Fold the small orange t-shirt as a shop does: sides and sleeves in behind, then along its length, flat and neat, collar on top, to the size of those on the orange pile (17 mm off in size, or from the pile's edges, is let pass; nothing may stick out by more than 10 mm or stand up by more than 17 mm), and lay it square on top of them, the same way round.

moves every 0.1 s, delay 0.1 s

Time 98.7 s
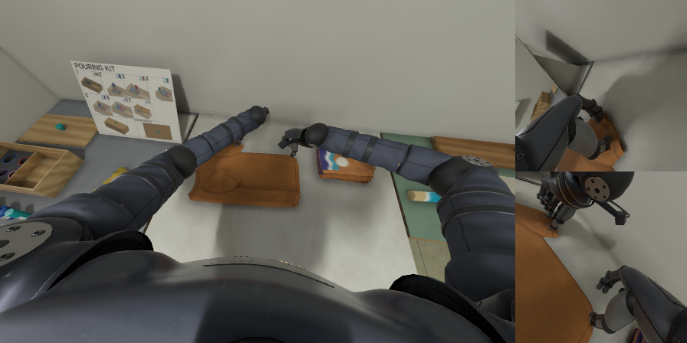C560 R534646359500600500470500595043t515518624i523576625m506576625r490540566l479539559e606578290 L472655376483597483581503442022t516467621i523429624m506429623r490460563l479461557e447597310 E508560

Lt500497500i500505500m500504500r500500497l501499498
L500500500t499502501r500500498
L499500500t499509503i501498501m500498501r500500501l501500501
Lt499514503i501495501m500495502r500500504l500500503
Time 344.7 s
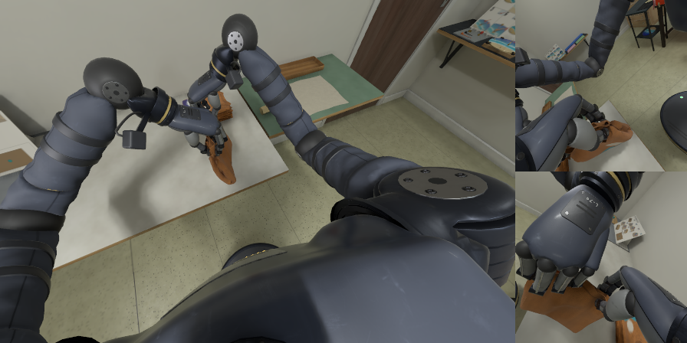C560 R466590343500600500401500488000t514543623i522558626m504558626r487551622l472552609e536597327 L471590315500600500404500472002t516460623i522442625m504442625r487446622l473446610e394580262 E475560

B493500422
Lm500507497 B493500424
B493500428
B493500433
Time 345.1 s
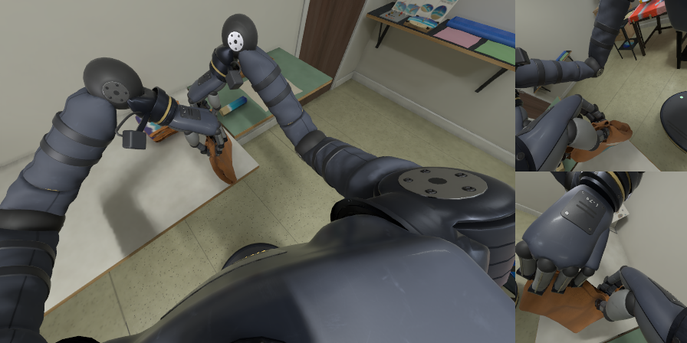C560 R466590343500600500401500488000t514543623i522558626m504558626r487551622l472552609e536597327 L471590315500600500404500472002t517460623i522442625m504443625r487447622l473446610e394580263 E475560

Lt501478490 B494500438
B495500444
B496500452
B496500459
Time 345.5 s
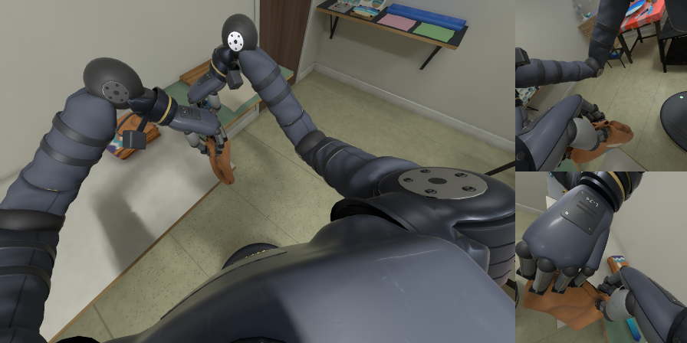C560 R466590343500600500401500488000t513543623i522557626m504558626r487551622l472552609e537597326 L471590315500600500404500472002t517460623i522442625m504443625r487447621l473446610e394580264 E475560

B496500467
R499500499 B497500476
L499499499 B499500485
R498500499 L498500499 B500500493
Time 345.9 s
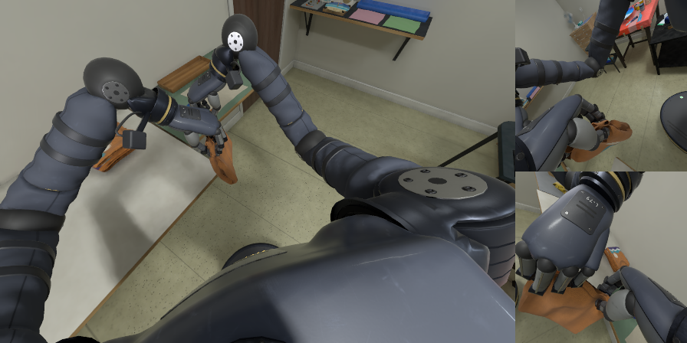C560 R466590343500600500401500488000t513543622i522557626m504558626r487551622l472552609e539597326 L471590315500600500404500472002t517460623i522442625m504443625r487447621l473446610e395580265 E475560

B504500499
B513500501
B524500501
B534500502
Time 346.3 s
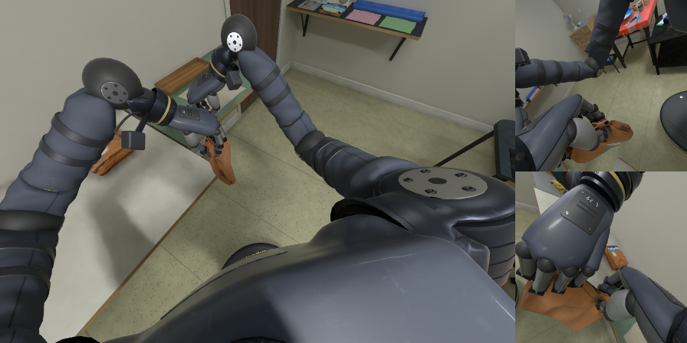C560 R466590344500600500401500488000t513543622i522557626m504558626r487551622l472552609e539597326 L471590315500600501404500472002t517460623i522442625m504443625r487447621l473446610e395580265 E475560

B543500503
B552500503
B558500502
L499500501 B562500501
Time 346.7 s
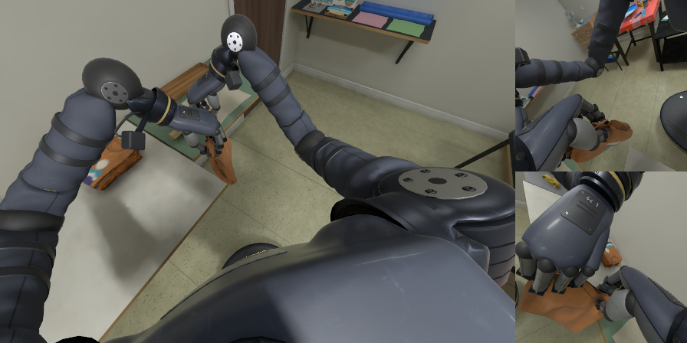C560 R466590343500600500401500488000t513543622i522557626m504558626r487551622l472552609e541597323 L471590315500600500404500472002t517460623i522442625m504443625r487447621l473446610e396580263 E475560

B564500501
R500500501 B565500500
B563500500
B560500500
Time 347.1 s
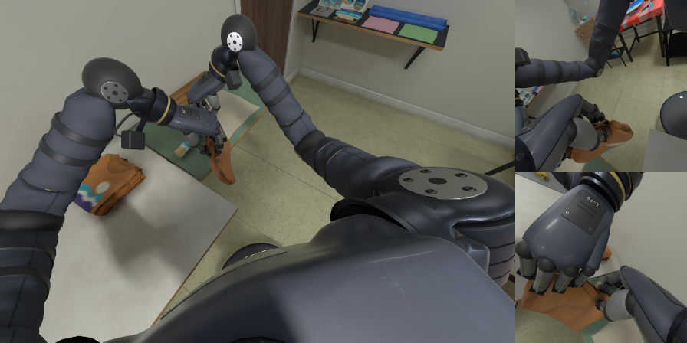C560 R466590343500600500401500488000t513543622i522557626m504558626r487551622l472552609e541597322 L471590315500600500404500472002t517460623i522442625m504443625r487447621l473446610e396580262 E475560

B555500500
B548500500
B540500500
B531500500
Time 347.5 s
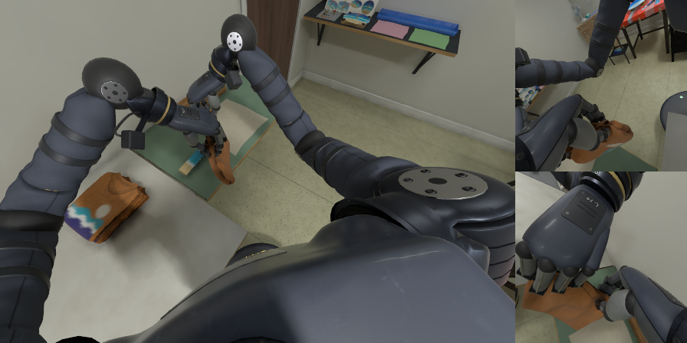C560 R466590343500600500401500488000t513543622i522557626m504558626r487551622l472552609e540597325 L471590315500600500404500472002t517460623i522442625m504443625r487447621l473446610e395580265 E475560

B520500500
B509500500
B503500505
B503500515
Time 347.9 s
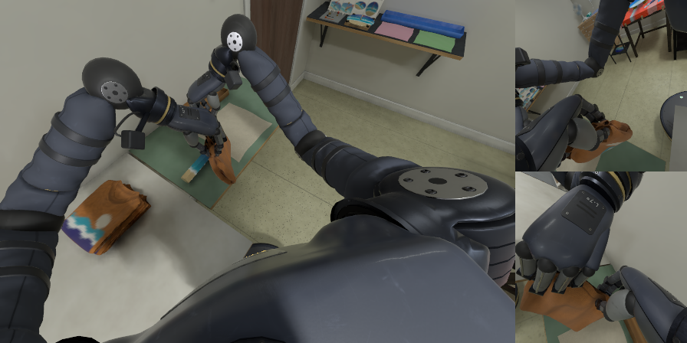C560 R466590343500600500401500488000t513543622i522557626m504558626r487551622l472552609e540597325 L471590315500600500404500472002t517460623i522442625m504443625r487447621l473446610e395580265 E475560

B506501528
R497501502 L497501501500499500500 B509501541
B512501552
R497500500 B514501561
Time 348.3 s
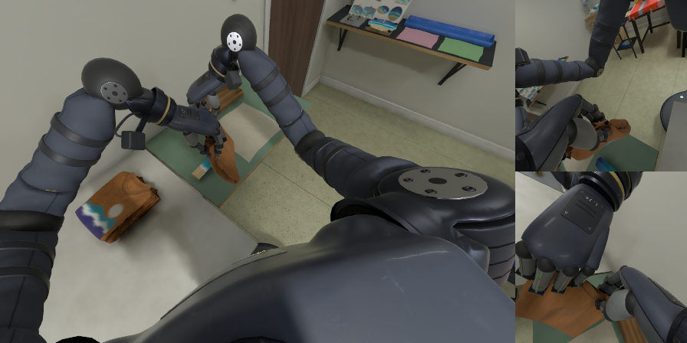C560 R465590343500600500401500488000t513543622i522557626m504558626r487551622l472552609e541597324 L471590315500600500404500471002t517460623i522442625m504443625r487447621l473446610e396580267 E475560

R499499498 B516501568
B517502573
B517502574
L499500500 B516502572
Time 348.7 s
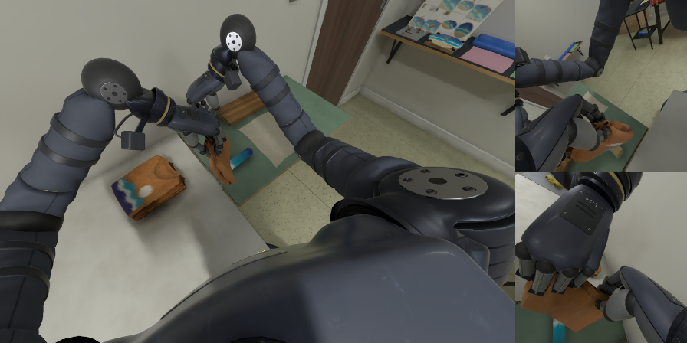C560 R465590343500600500401500488000t514543623i522558626m504558626r487551622l472552609e539597325 L471590315500600500404500471002t517460623i522442625m504443625r487447621l473446610e395580265 E475560

B516502568
B515501562
B513501553
B510501545
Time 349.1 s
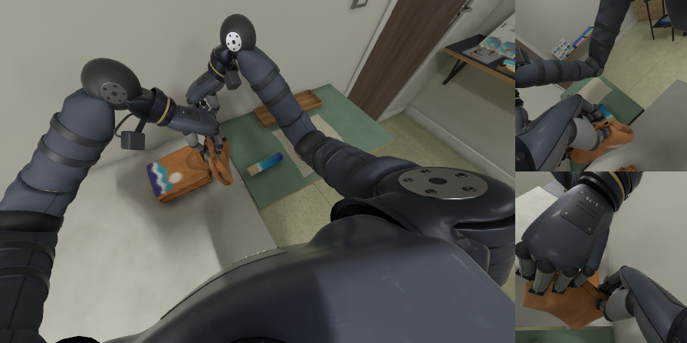C560 R465590343500600500401500488000t514543623i522558626m504558626r487551622l472552609e539597326 L471590315500600500404500471002t516460623i522442625m504443625r487447621l473446610e395580265 E475560

B507501534
B504501520
R502499499 L502499499
R503499500 L503499500
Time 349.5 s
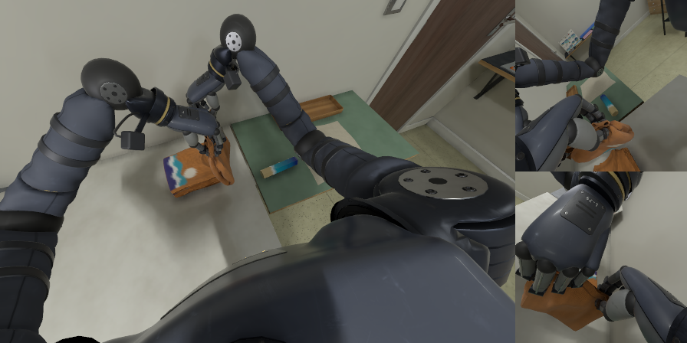C560 R466590343500600500401500488000t514543623i522558626m504558626r487551622l472552609e540597326 L471590315500600500404500471002t516460623i522442625m504443625r487447621l473446610e395580265 E475560

hold
hold
hold
hold
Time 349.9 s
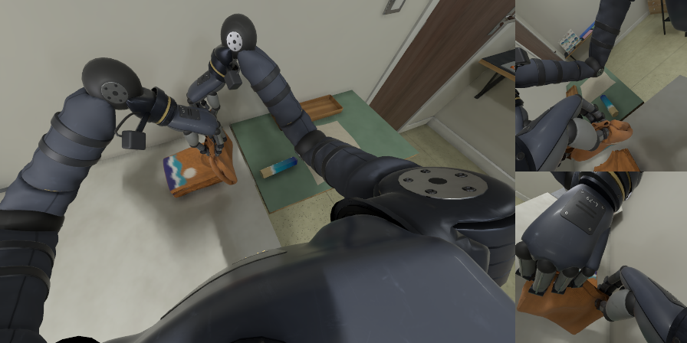C560 R466590343500600500401500488000t514543623i522558626m504558626r487551622l472552609e539597326 L471590315500600500404500471002t516460623i522442625m504443625r487447621l473446610e395580265 E475560

hold
R501500500
hold
hold
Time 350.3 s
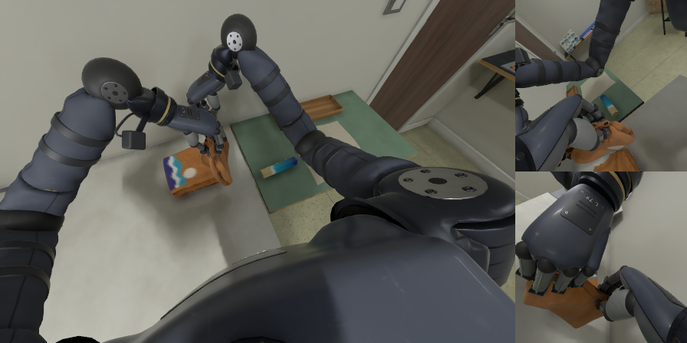C560 R466590343500600500401500488000t514543623i522558626m504558626r487551622l472552609e539597326 L471590315500600500404500471002t516460623i522442625m504443625r487447621l473446610e395580265 E475560

B500500500
hold
hold
hold
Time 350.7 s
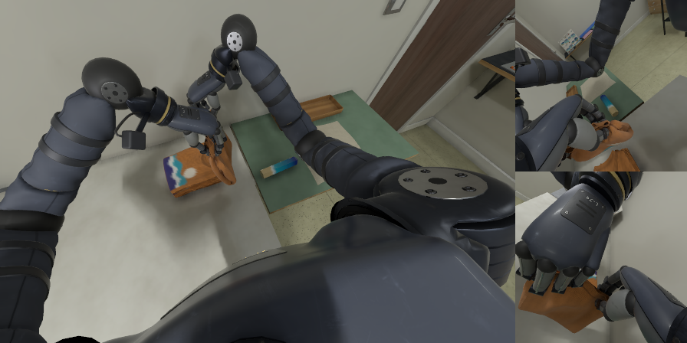C560 R466590343500600500401500488000t514543623i522558626m504558626r487551622l472552609e539597326 L471590315500600500404500471002t516460623i522442625m504443625r487447621l473446610e395580265 E475560

hold
hold
hold
hold
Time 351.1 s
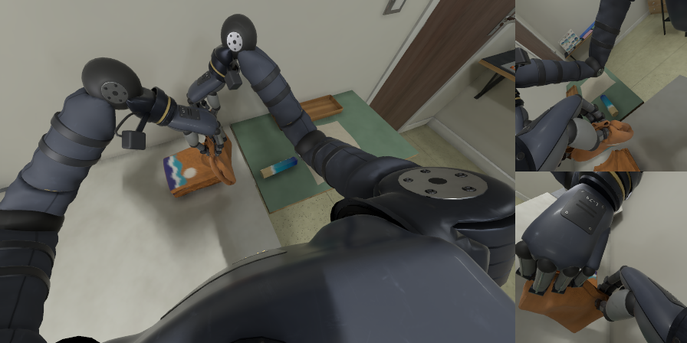C560 R466590343500600500401500488000t514543623i522558626m504558626r487551622l472552609e539597326 L471590315500600500404500471002t516460623i522442625m504443625r487447621l473446610e395580265 E475560

hold
hold
hold
hold
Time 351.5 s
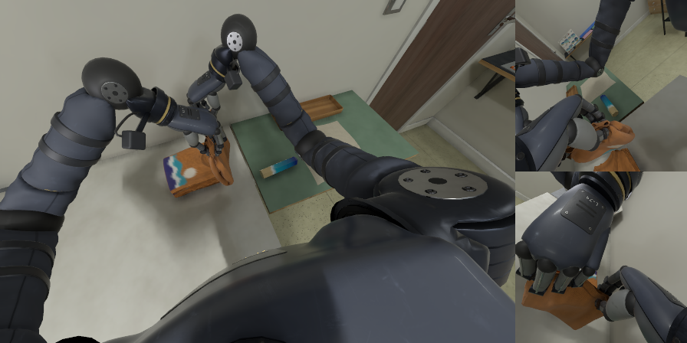C560 R466590343500600500401500488000t514543623i522558626m504558626r487551622l472552609e539597326 L471590315500600500404500471002t516460623i522442625m504443625r487447621l473446610e395580265 E475560

hold
hold
hold
hold
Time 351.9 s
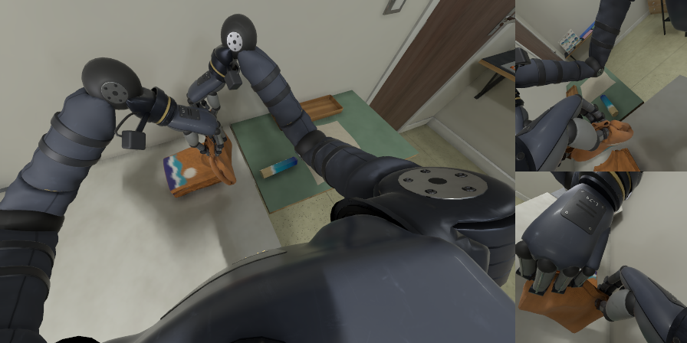C560 R466590343500600500401500488000t514543623i522558626m504558626r487551622l472552609e539597326 L471590315500600500404500471002t516460623i522442625m504443625r487447621l473446610e395580265 E475560

hold
hold
R498500500 L499500500
R496500500 L497500500
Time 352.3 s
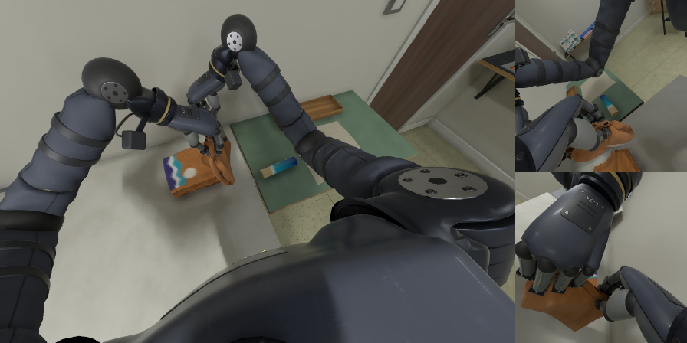C560 R466590343500600500401500488000t514543623i522558626m504558626r487551622l472552609e539597326 L471590315500600500404500471002t516460623i522442625m504443625r487447621l473446610e395580265 E475560

R493499500500499500500 L494500500500499500500
R490499500500498500500 L491500500500498500500
R486500500500497500500e494492505 L488500500500498500500
R482500500500497500500e497487508 L485500500500497500500
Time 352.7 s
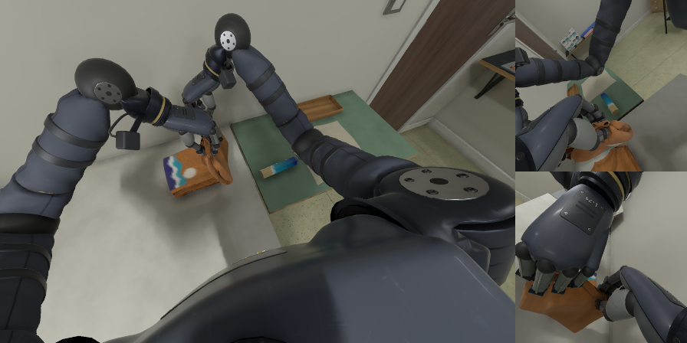C560 R461590343500600500401500485000t514543623i522558626m504558626r487551622l472552609e537595327 L467590315500600500405500469002t516460623i522442625m504443625r487447621l473446610e393580263 E475560

R478500500500497500500e495484509 L481500501500497500500
R475500500500496500500e493483509 L479499501500497500500
R473499500500496500500e491481510 L476500500500496500500
R472499499500496501500e487483507 L475500500500496500500
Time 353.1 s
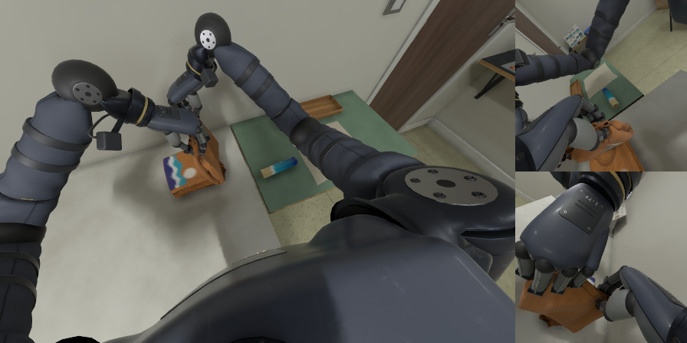C560 R452590343501600500402500480000t514543623i522558626m504557626r487551622l472552609e535590330 L459590315500600500406500465002t516460623i522442625m504443625r487447621l473446610e389580259 E475560

R471500499500496501500 L475500499500496500500
R471500498501496501500 L475500498500496500500
R471499497501497500500 L475500498500496500500
R472500497500497500500 L475500498500497501500
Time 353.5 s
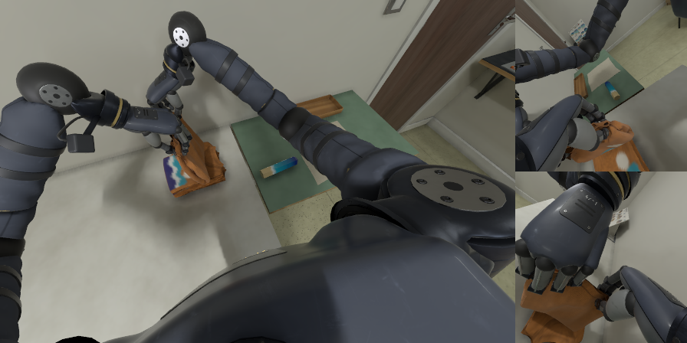C560 R437590343500600500403500474000t514543623i522558626m504557626r487551622l472552609e524582331 L446590315500600500409501458002t515460623i522442625m504443625r487447621l473446610e383579251 E475560

R472500497500496501500 L475500497500497501500
R471500496500496501500 L474500497499496500500
R470500495500497500500 L474500497499496500500
R470500495501497500500e480480497 L474501496500497500500
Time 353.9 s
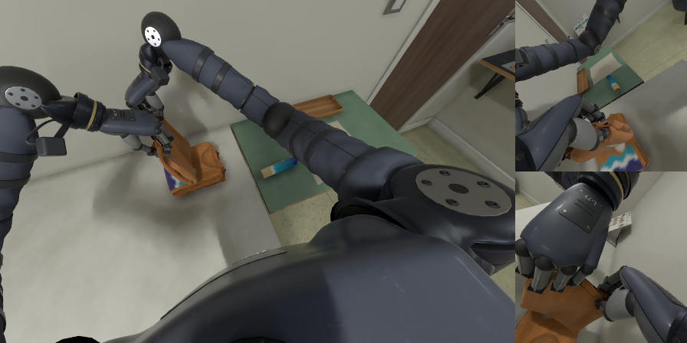C560 R426590341500600499405500469000t514543623i522558626m504557626r487551622l472552609e516578329 L436590314500600500411500454002t515460623i522442625m504443625r487447621l473446610e380579245 E475560

R471501494501497501500e484476500 L474501496500497500500
R473501495500497501500e483474499 L475501496500497500500
R475501495500497500500e482476495 L477501496500497500500
R476501495e481480492 L478502495
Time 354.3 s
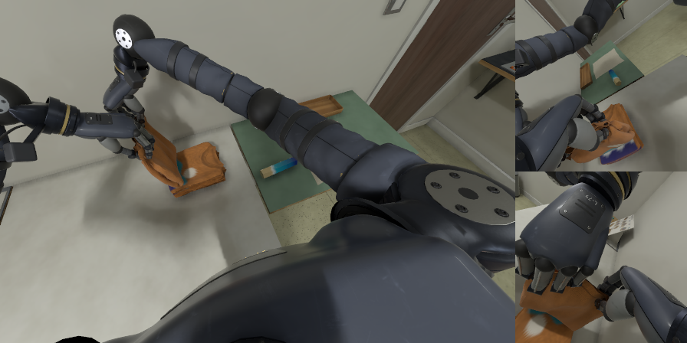C560 R413591339500600500407500465000t514543623i522558626m504557626r487551622l472552609e507568327 L425591312500600500413500450002t515460623i522442625m504443625r487447621l473446610e377578238 E475560

R478502495500499501500e481484491 L480503495500498501500
R480503495500499501500e484485491 L482504495
R483505495e485487491 L484505495500499500500
R486506496500499500500e486490489 L487506496
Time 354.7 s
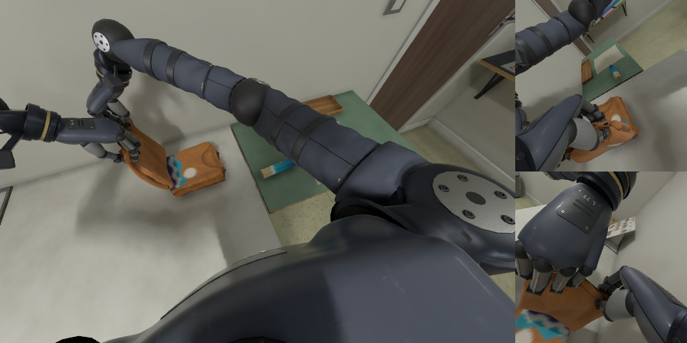C560 R404592336500600500407500463000t514543623i522558626m504557626r487551622l472552609e499559323 L416592310500600500415500448002t515460623i522442625m504443625r487447621l473446610e374577232 E475560

R488506497e488491489 L489506497500499500500
R490506497e490493491 L491506497
R493505498e494496493 L493505497
R496504498e496497496 L495504498
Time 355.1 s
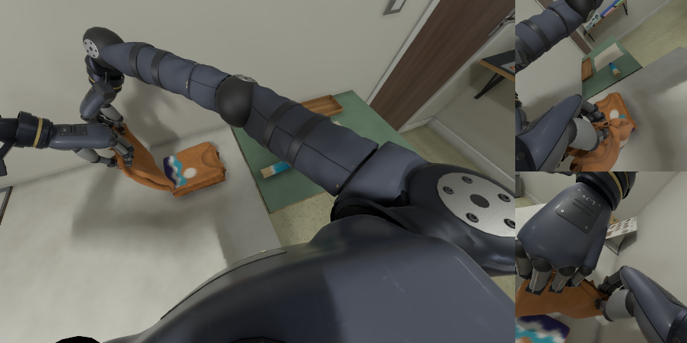C560 R399595335501600500407500462000t514543622i522557626m504557626r487551622l472552609e492555318 L411595308500600500415500447002t515460623i522442625m504443625r487447621l473446610e374577227 E475560

R497502499 L497502499
R498501500 L499502499
hold
R500500499
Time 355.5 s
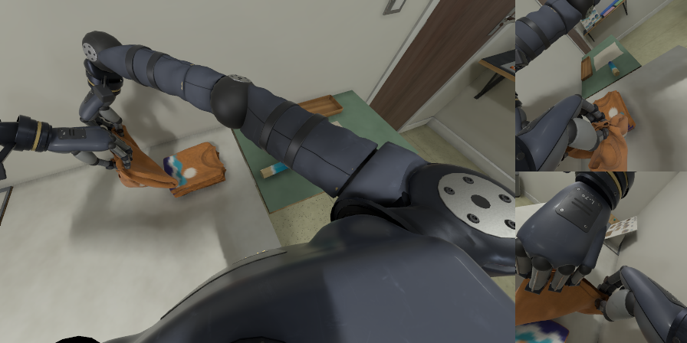C560 R397596335500600500407500462000t514543622i522557626m504557626r487551622l472552609e491554317 L410596308500600500415500447002t515460623i522442625m504443625r487447621l473446610e373578226 E475560

hold
hold
hold
hold
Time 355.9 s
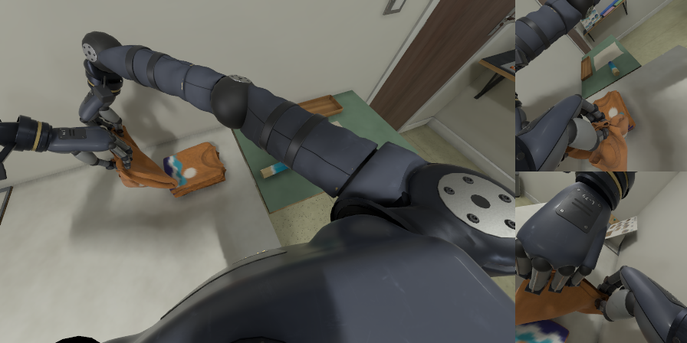C560 R397596334500600500407500462000t514543622i522557626m504557626r487551622l472552609e491554317 L410596307500600500415500447002t515460623i522442625m504443625r487447621l473446610e373578226 E475560

hold
hold
hold
hold
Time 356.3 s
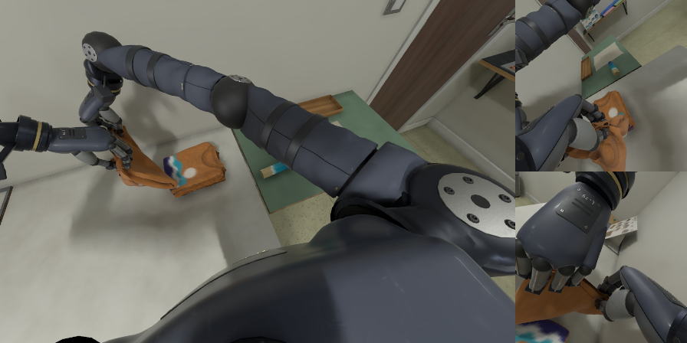C560 R397596334500600500407500462000t514543622i522557626m504557626r487551622l472552609e491554317 L410596307500600500415500447002t515460623i522442625m504443625r487447621l473446610e373578226 E475560

hold
hold
hold
hold
